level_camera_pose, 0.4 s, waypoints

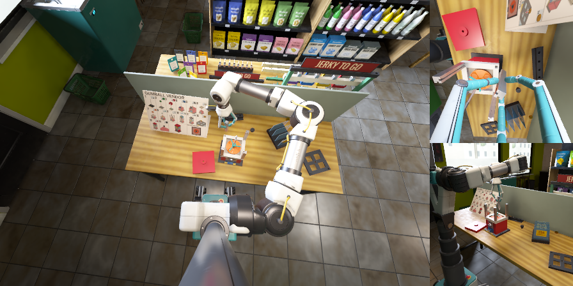R 68 866 452, 15 99 -4, 58 -5 81, 16, tips 0 -13 198, 14 8 199, -12 7 199. Base. Camera 1125, 0 93 36, 100 0 0
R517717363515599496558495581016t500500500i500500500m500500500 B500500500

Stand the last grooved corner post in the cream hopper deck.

R516719358516598493519504598001t500504499i488495496m512496496
